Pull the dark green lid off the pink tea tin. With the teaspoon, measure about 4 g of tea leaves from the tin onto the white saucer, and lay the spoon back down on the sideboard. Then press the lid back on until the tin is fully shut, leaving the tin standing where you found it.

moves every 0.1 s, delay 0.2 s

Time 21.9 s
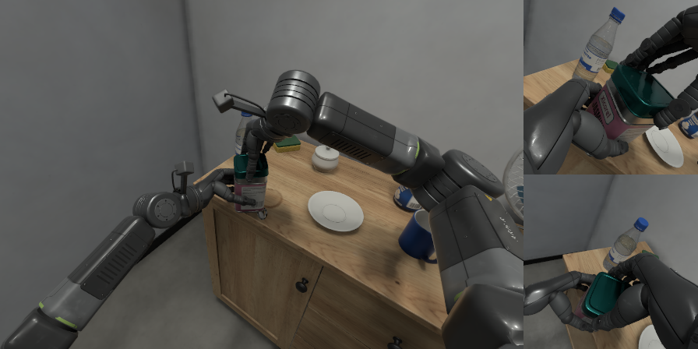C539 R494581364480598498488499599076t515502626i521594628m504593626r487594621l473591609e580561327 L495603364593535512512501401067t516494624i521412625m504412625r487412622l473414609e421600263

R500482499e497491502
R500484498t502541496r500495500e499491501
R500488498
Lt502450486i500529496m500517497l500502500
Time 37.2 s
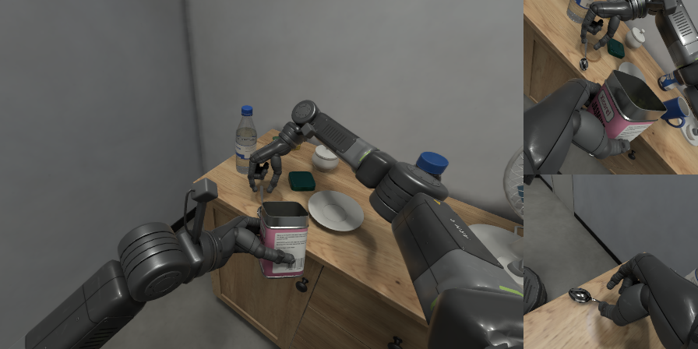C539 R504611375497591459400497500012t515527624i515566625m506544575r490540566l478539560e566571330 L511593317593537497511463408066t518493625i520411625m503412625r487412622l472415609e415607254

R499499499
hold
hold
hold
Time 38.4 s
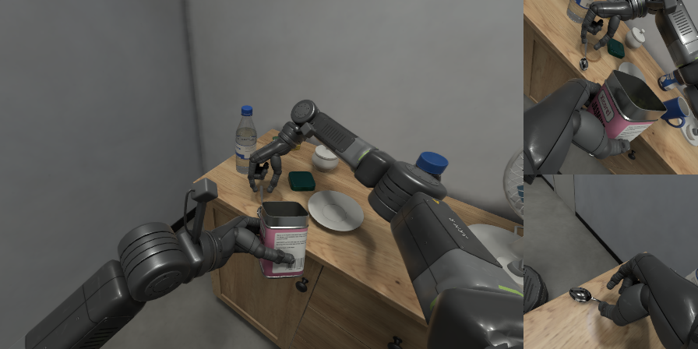C539 R504611375498591459400498499012t515527624i515566625m506544575r490540566l478539560e565571330 L511593317593537497511463408066t518493625i520411625m503412625r487412622l472415609e414607254

hold
hold
hold
hold
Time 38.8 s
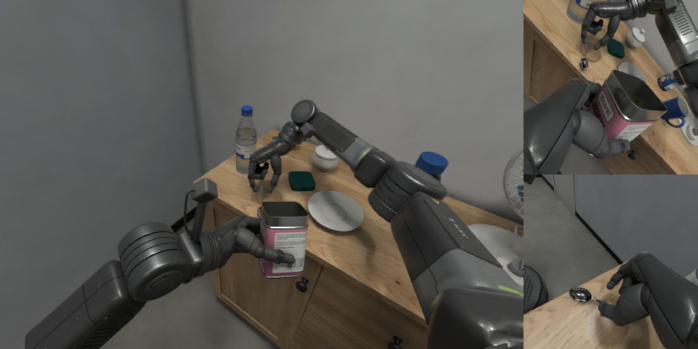C539 R504611375498591459400498499012t515527624i515566625m506544575r490540566l478539560e565571330 L511593317593537497511463408066t518493625i520411625m503412625r487412622l472415609e414607254

hold
hold
hold
hold
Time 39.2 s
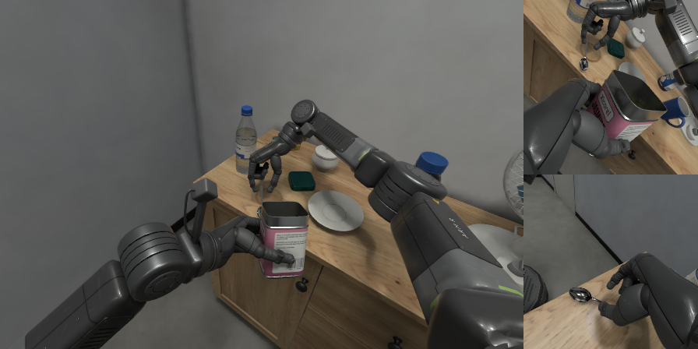C539 R504611375498591459400498499012t515527624i515566625m506544575r490540566l478539560e565571330 L511593317593537497511463408066t518493625i520411625m503412625r487412622l472415609e414607254

hold
hold
hold
hold
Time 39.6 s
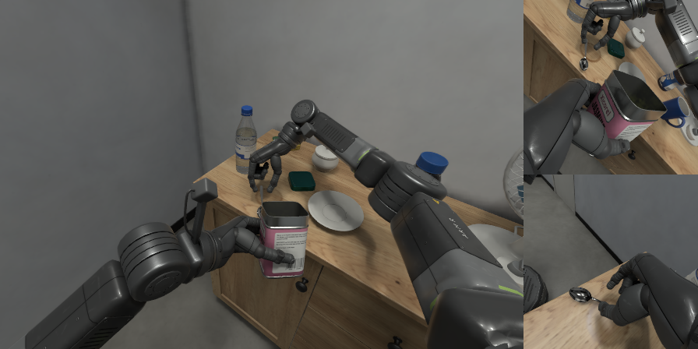C539 R504611375498591459400498499012t515527624i515566625m506544575r490540566l478539560e565571330 L511593317593537497511463408066t518493624i520411625m503412625r487412622l472415609e414607254

hold
hold
hold
hold
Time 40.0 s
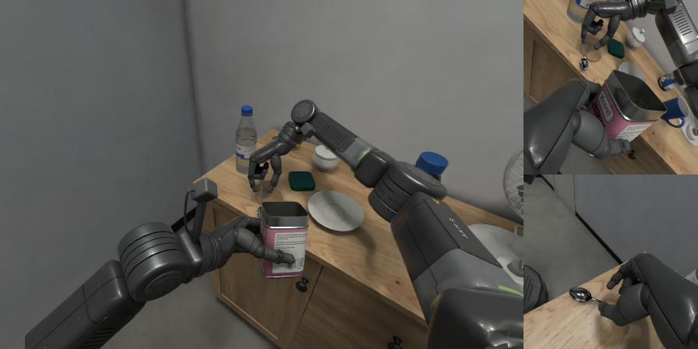C539 R504611375498591459400498499012t515527624i515566625m506544575r490540566l478539560e565571330 L511593317593537497511463408066t518493625i520411625m503412625r487412622l472415609e414607254

hold
hold
hold
hold
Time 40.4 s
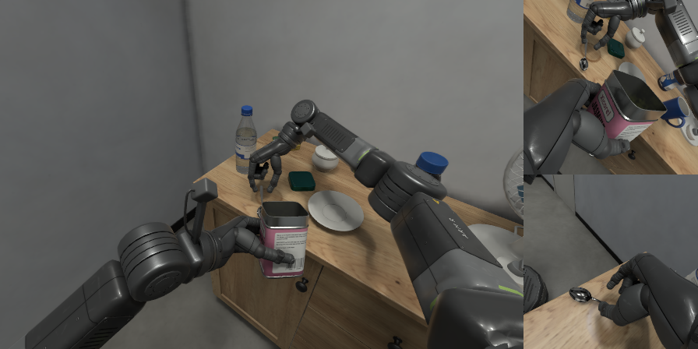C539 R504611375498591459400498499012t515527624i515566625m506544575r490540566l478539560e565571330 L511593317593537497511463408066t518493625i520411625m503412625r487412622l472415609e414607254

hold
hold
R500506499
R500514499
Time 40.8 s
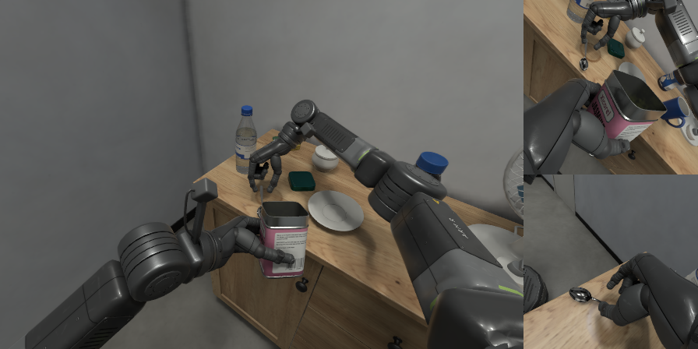C539 R504611375498591459400498499012t515527624i515566625m506544575r490540566l478539560e565571330 L511593317593537497511463408066t518493625i520411625m503412625r487412622l472415609e414607254

R500521499
R500520499501501500500
R500516498
R500510498
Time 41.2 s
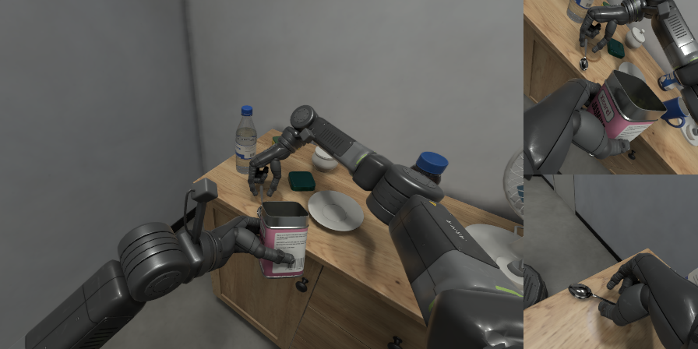C539 R504615375498591459400498499012t515527624i515566625m506544575r490540566l478539560e565573330 L511593317593537497511463408066t518493625i520411625m503412625r487412622l472415609e414607254

hold
Rt499499500
hold
hold
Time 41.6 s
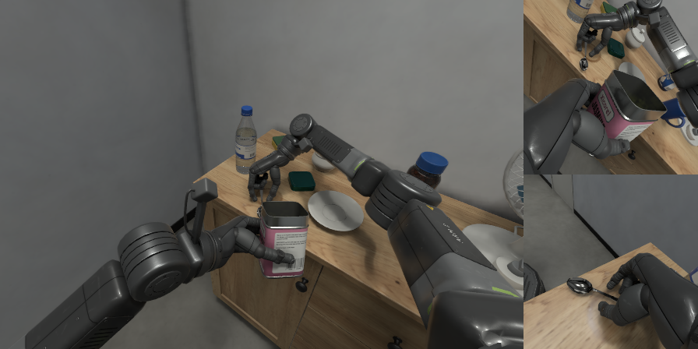C539 R504620375498591460400497500013t516527624i515566625m506544575r490540566l478539560e565575329 L511593317593537497511463408066t518493625i520411625m503412625r487412622l472415609e414607254

Rt499502500i500498500
Rt499504500i500496500
hold
Rt499504500i500496500
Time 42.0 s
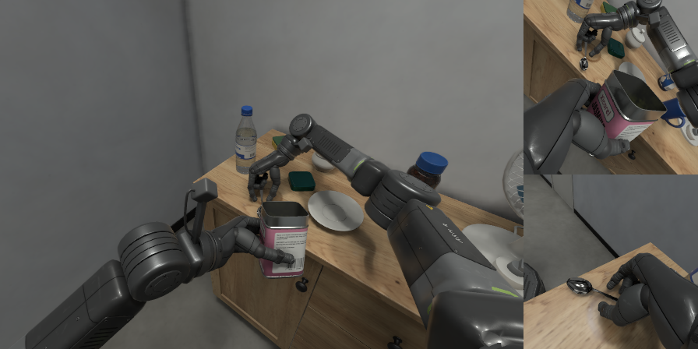C539 R504620375498592460400498500012t516527624i515565625m506544575r490540566l478539560e565575329 L511593317593537497511463408066t518493625i520411625m503412625r487412622l472415609e414607254

Rt499504500i500496500
Rt499505500i500496500
Rt499505500i501496500
Rt499506499i501496500
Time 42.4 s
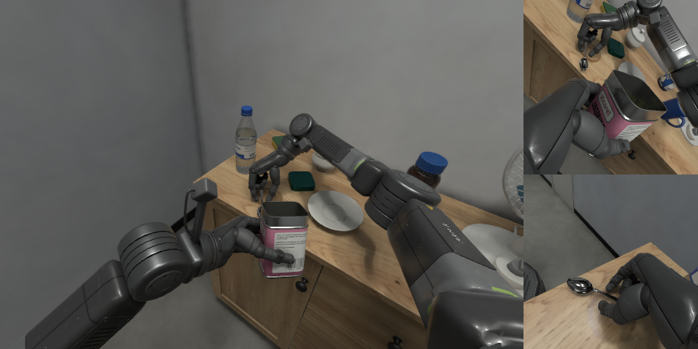C539 R504620375498592460400498500008t516529625i516561625m506544575r490540566l478539560e565575329 L511593317593537496511463408066t518493625i520411625m503412625r487412622l472415609e414607254

Rt498506499i500496500
Rt498506499i500496500
R499501498t498505500i500496500
Rt498504500i500496500
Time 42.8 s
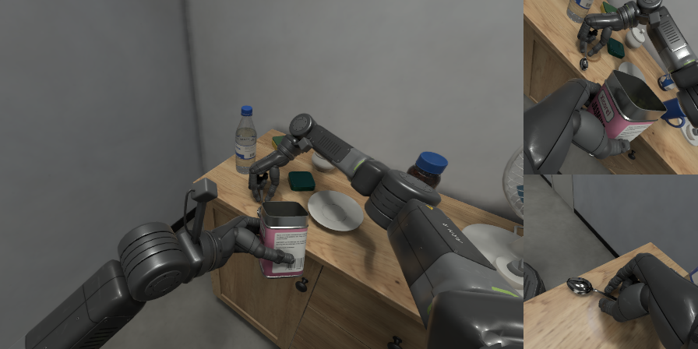C539 R504620375498591460400498500002t517533624i516556625m506544575r490540566l478539560e564575329 L511593317593537497511463408066t518493625i520411625m503412625r487412622l472415609e414607254

Rt498501500i500498500
Rt499506498i501495498m500500498r500500499l501500499
Rt500509497i502491496m500500497r500500497l501500497
Ri501494497m500500497
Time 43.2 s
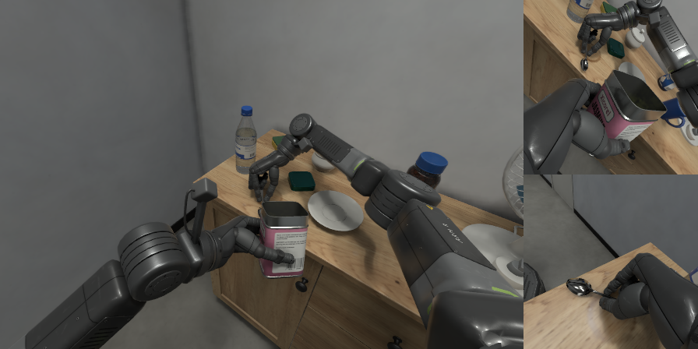C539 R504620375498592460400498500000t517535625i516553626m506544574r490540566l478539560e564575330 L511593317593537497511463408066t518493625i520411625m503412625r487412622l472415609e414607254

Rt499514496i501492497m500500497r500500497l501500497
R500498498m500500497r500500497l501500497
R500495498m500500497
R500491499i501493498m500500497r500500497l500500498
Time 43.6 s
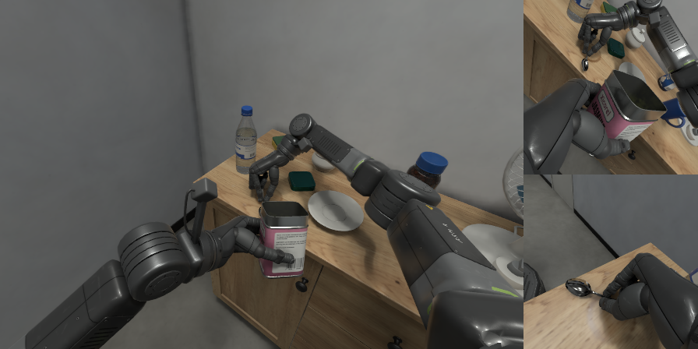C539 R504620375498591460400498500000t517534625i517550625m506544571r490540563l479539557e565575329 L511593317593537497511463408066t518493625i520411625m503412625r487412622l472415609e414607254

R500486499t501512497i501495498m500500497r500500497l500500498
R500484498t500507498i500498499m500500497r500501498l500501498
R500482498t501507499m500501498l500501499
R500483498i500498499m500501500r499502500l500501500e501490502
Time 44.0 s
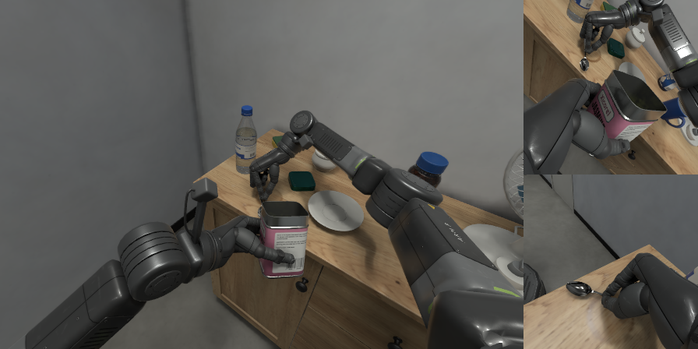C539 R504618375498591460400498500000t514538624i517547624m506544567r490540560l479539554e565574329 L511593317593537496511463408066t518493625i520411625m503412625r487412622l472415609e414607254

R500484499t502509498m500500501
R500487499t502507498i500501500m500499503r500500502l500500502
R499491498m500499504r500499503l500499503
R499494498m500500504r500499504l501499504
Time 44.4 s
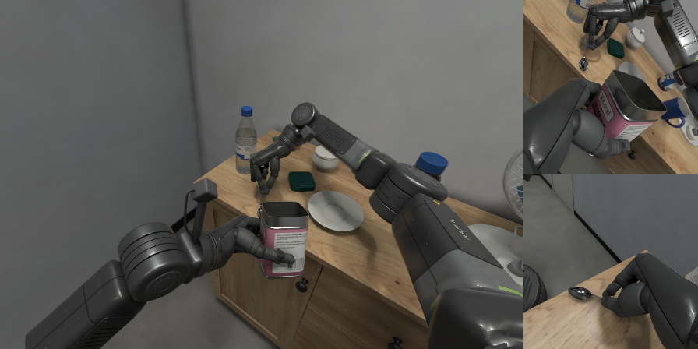C539 R504611375498592460400498500000t514537625i517547624m506544566r490541559l478541553e566570330 L511593317593537497511463408066t518493624i520411625m503412625r487412622l472415609e414607254

Rt501505499i500501500m500500504r500500503
R500498499r500500503
Rt501504499m500500502l500500501
Ri500502501
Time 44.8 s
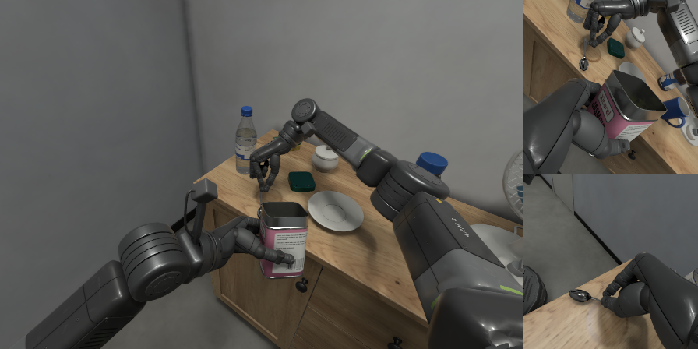C539 R504610375498591460400498500000t514538625i517548625m506544571r490540563l479540557e566570330 L511594317593537496511463408066t518493625i520411625m503412625r487412622l472415609e414607254

Rt501504499m500500501r500500501l500500501
Rm500500501
Rt501507498i500496499m500500499r500500499l501500500
Rm500500497r500500498l500500498
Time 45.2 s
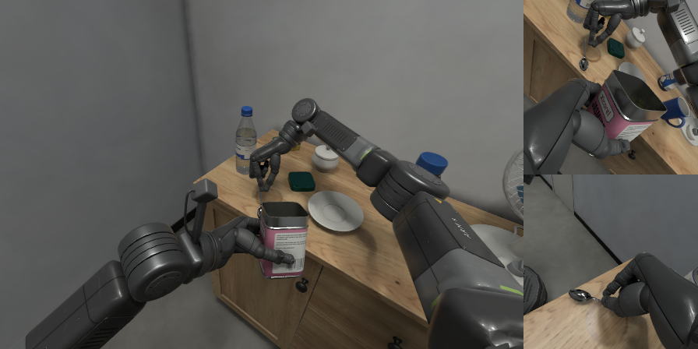C539 R504610375498591460400498500000t514539625i517551625m506544573r490540565l479540558e566570330 L511594317593537497511463408066t518493625i520411625m503412625r487412622l472415609e414607254

Rr500500497
Rm500500497l500500498
Rr500501498l500500498
hold
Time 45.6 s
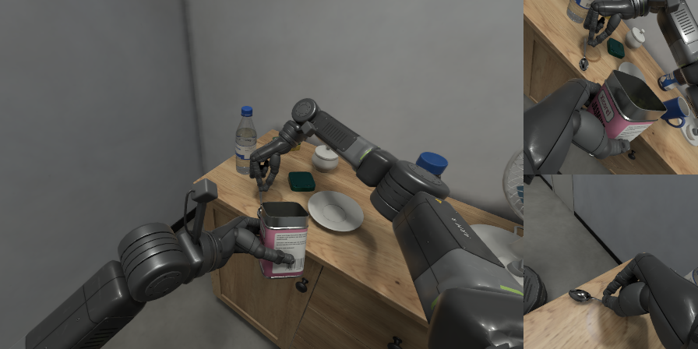C539 R504610375498591460400498500000t514540624i517551625m506544570r490540563l478540557e566570330 L511594317593537497511463408066t518493625i520411625m503412625r487412622l472415609e414607254

Rt501505499i501497499m500500499r500501499
hold
Rt501504498l501501500
hold
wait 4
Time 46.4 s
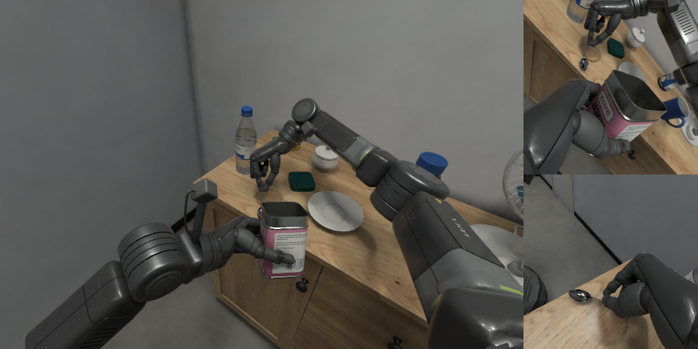C539 R504610375498591460400498500000t514540624i518551626m506544568r490541561l479540555e566570330 L511594317593537497511463408066t518493625i520411625m503412625r487412622l472415609e414607254

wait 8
Ri501497499
hold
hold
hold
hold
hold
hold
Rt501503499
hold
hold
Rt501501499i500500499m500500501
Rt501494500i499508501m500500503r500500502l500500502
Rt500487500i498516501m500500505
Rt500486501i497516501m500500505
Ri498510500r500500502l500500502
Rt500497500
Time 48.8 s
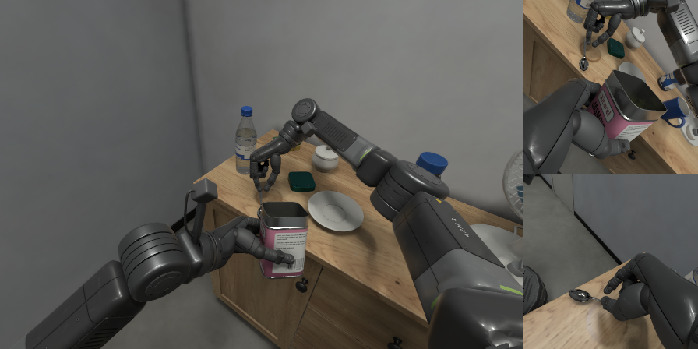C539 R504610375498591460400498500006t514532624i517562626m506543572r490541563l479540557e566570330 L511594317593537497511463408066t518493625i520411625m503412625r487412622l472415609e414607254

Rr500500502
Rr500499501l500499501
R499504498500498500500r500499501
R498513497500496500500
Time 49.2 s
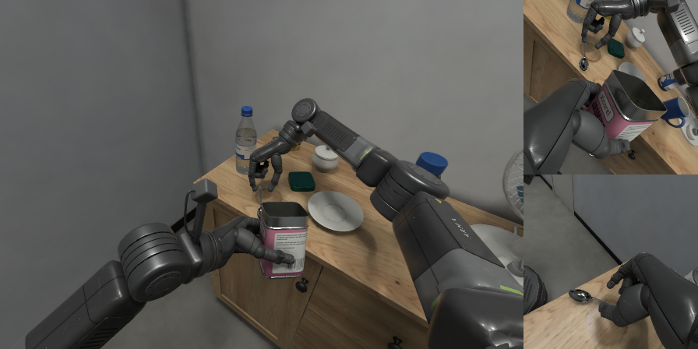C539 R504610375498591460400498500015t514526624i515568626m506544574r490541565l478540559e566570330 L511594317593537497511463408066t518493625i520411625m503412625r487412622l472415609e414607254

R498520496500496500500
R498523497500496500500
R499519497t501501500
R499514498
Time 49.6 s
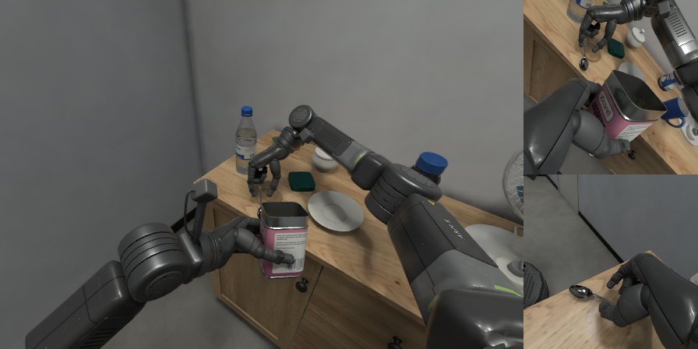C539 R504617374500591459400497495015t514526624i515568626m506544574r490541566l478539559e563573330 L511594317593537497511463408066t518493625i520411625m503412625r487412622l472415609e414607254

R499507498
hold
R500501498
hold
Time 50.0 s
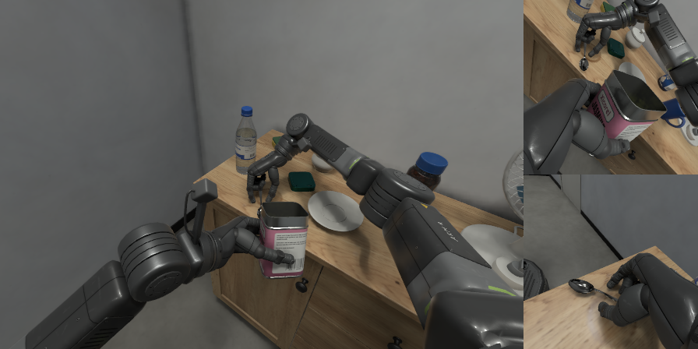C539 R503620374500591459400497494014t515527624i515568626m506544574r490540566l478539559e562575330 L511594317593537497511463408066t518493625i520411625m503412625r487412622l472415609e414607254

Rt499500501
Rt499499501i500498500
Rt499503501i500494500
Rt499504500
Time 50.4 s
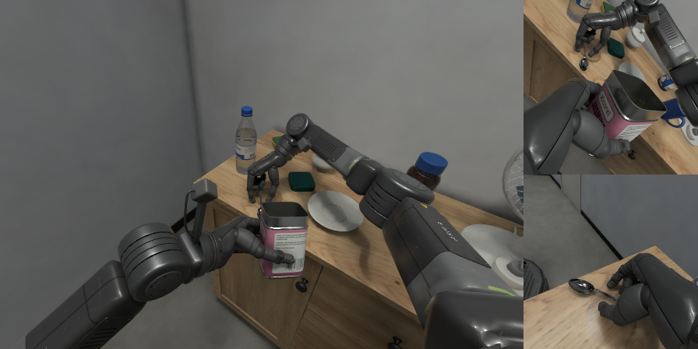C539 R504620374500591460400497494013t516527624i515568626m506544574r490540566l478539559e562575330 L511594317593537497511463408066t518493625i520411625m503412625r487412622l472415609e414607254

Rt499505500i500493500
Rt499506500i500493500
Rt499506500i501494500
Rt499507499i501493499
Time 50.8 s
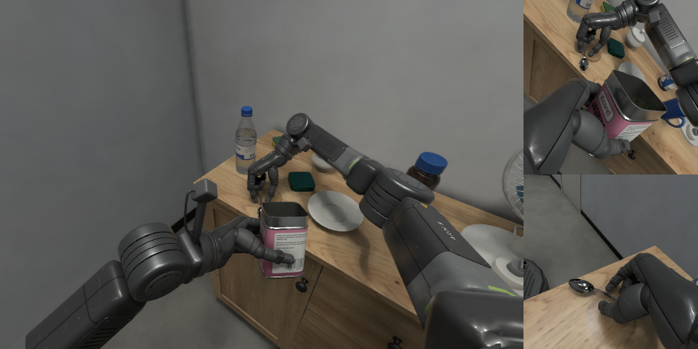C539 R504620374500591460400498494007t516529625i515560626m506544574r490540566l478539559e562574330 L511594317593537497511463408066t518493625i520411625m503412625r487412622l472415609e414607254

Rt499508499i501494499
Rt499508499
R499499498
R499497498t499505498i501496498
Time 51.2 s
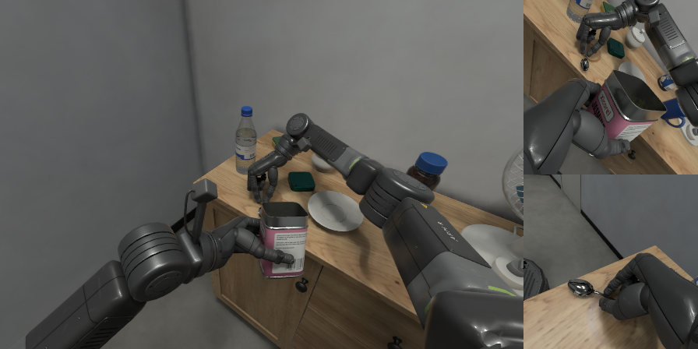C539 R504620374500591459400498494000t517535625i516553626m506544574r490540566l478539559e562574330 L511594317593537497511463408066t518493625i520411625m503412625r487412622l472415609e414607254

R499492498t499508497i502491497m500500497r500500498l501500498
R500488499t499506498i501492497r500500497
R500483499t500504499i500495499m500500497l501500497
R500482498m500500497r500500497
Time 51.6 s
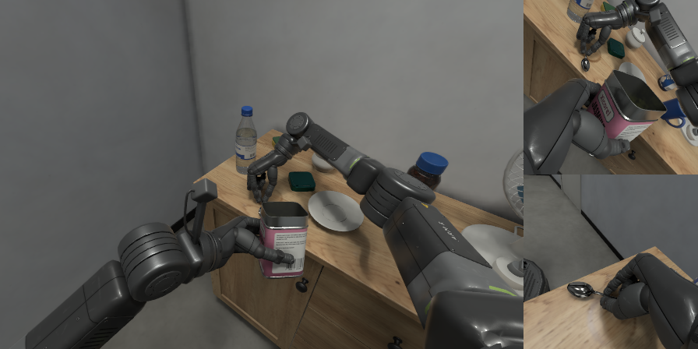C539 R503619374500591459400498494000t516536624i517553626m506544573r490541564l479539558e562574330 L511594317593537497511463408066t518493625i520411625m503412625r487412622l472415609e414607254

R500481498i501495498m500500497l500501498
R500484499t501504499r500501498
R500486499
R500489499
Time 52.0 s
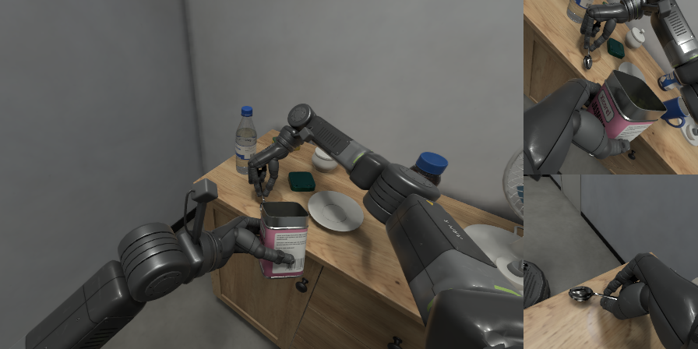C539 R504612374500591459400497494000t515536625i517553625m506544569r490541561l479540555e563572330 L511594317593537496511463408066t518493625i520411625m503412625r487412622l472415609e414607254

R500493498
hold
hold
hold
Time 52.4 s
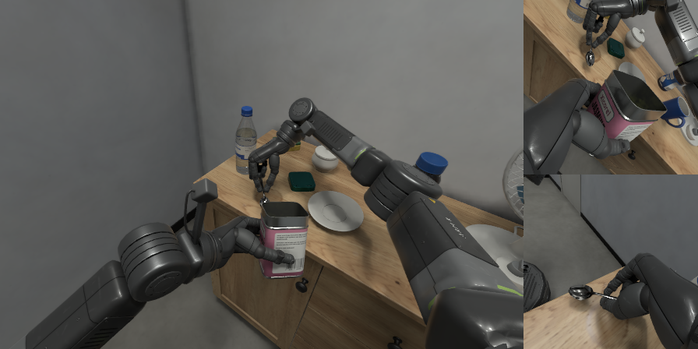C539 R504610374500591459400497494000t516536625i517553625m506544569r490541561l479540555e564571331 L511594317593537496511463408066t518493625i520411625m503412625r487412622l472415609e414607254

hold
hold
Rt502505499
hold
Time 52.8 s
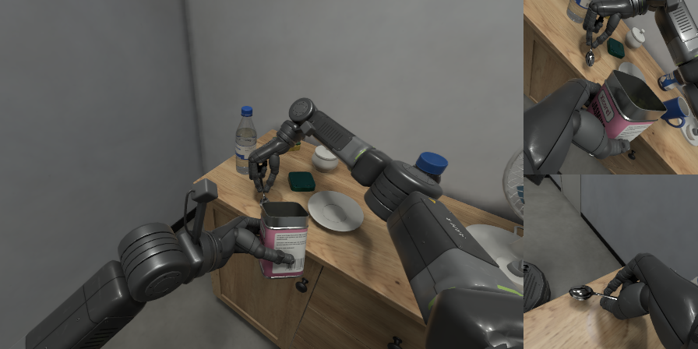C539 R504610374500591459400497494000t516536625i517553625m506544569r490541561l479540555e564571330 L511594317593537496511463408066t518493625i520411625m503412625r487412622l472415609e414607254

hold
hold
hold
hold
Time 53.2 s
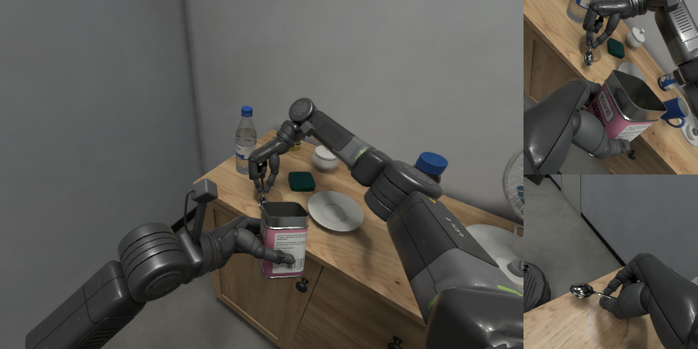C539 R504610374500591459400497494000t517536625i517553625m506544569r490541561l479540555e564571331 L511594317593537497511463408066t518493625i520411625m503412625r487412622l472415609e414607254

hold
hold
hold
hold
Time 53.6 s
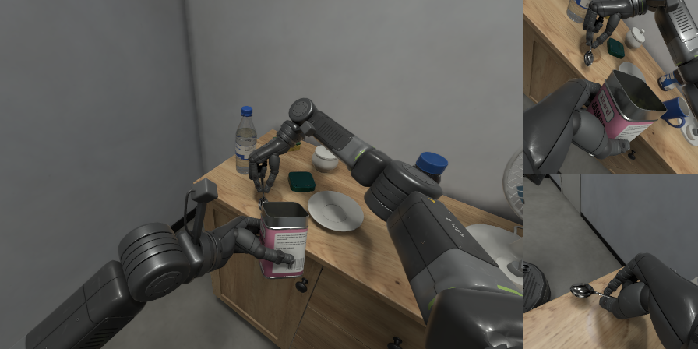C539 R504610374500591459400497494000t517536625i517553625m506544569r490541561l479540555e564571330 L511594317593537497511463408066t518493625i520411625m503412625r487412622l472415609e414607254

hold
hold
hold
hold
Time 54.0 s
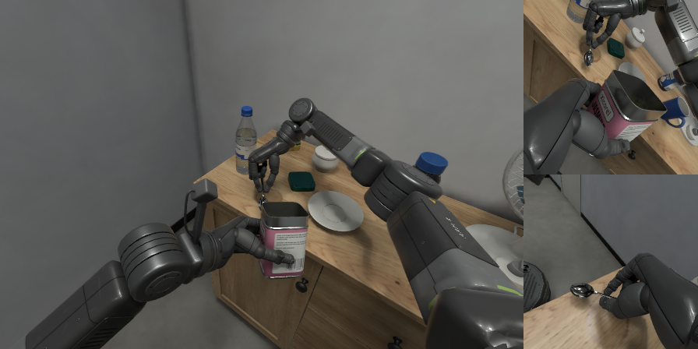C539 R504610374500591459400497494000t517536625i517553625m506544569r490541561l479540555e564571330 L511594317593537497511463408066t518493625i520411625m503412625r487412622l472415609e414607254

hold
hold
hold
hold
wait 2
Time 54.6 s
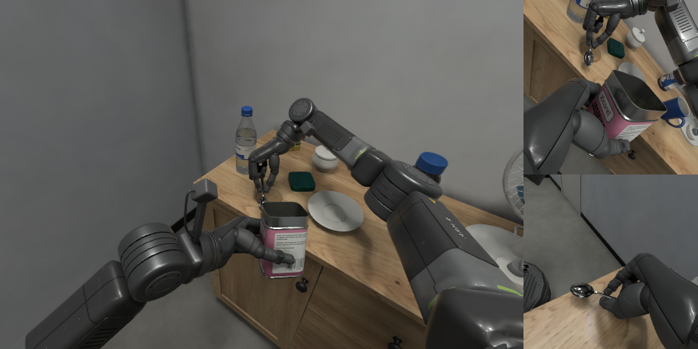C539 R504610374500591459400497494000t517536625i517553625m506544569r490541561l479540555e564571330 L511594317593537497511463408066t518493625i520411625m503412625r487412622l472415609e414607254

hold
hold
hold
hold
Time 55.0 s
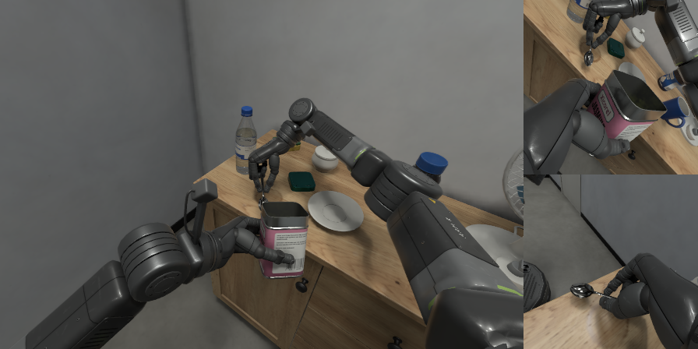C539 R504610374500591459400497494000t517536625i517553625m506544569r490541561l479540555e564571330 L511594317593537497511463408066t518493625i520411625m503412625r487412622l472415609e414607254

hold
hold
hold
hold
hold
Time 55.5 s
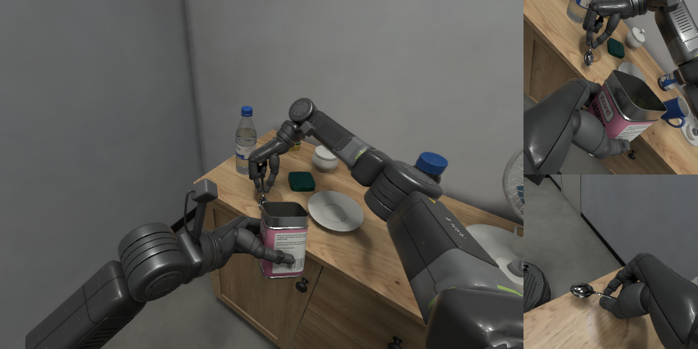C539 R504610374500591459400497494000t517536625i517553625m506544569r490541561l479540555e564571330 L511594317593537497511463408066t518493625i520411625m503412625r487412622l472415609e414607254

hold
hold
Ri500496499
hold
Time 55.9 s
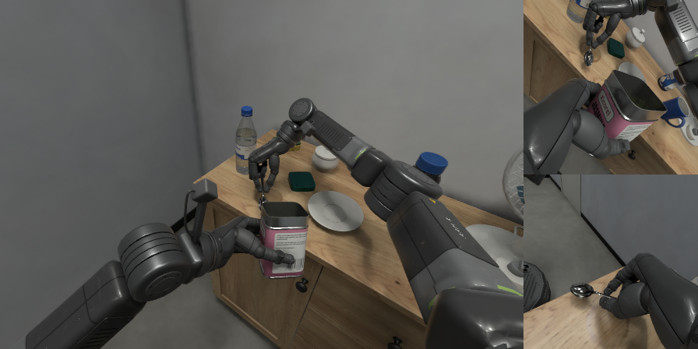C539 R504610374500591459400497494000t517536625i517553625m506544569r490541561l479540555e564571330 L511594317593537497511463408066t518493625i520411625m503412625r487412622l472415609e414607254

hold
hold
hold
hold
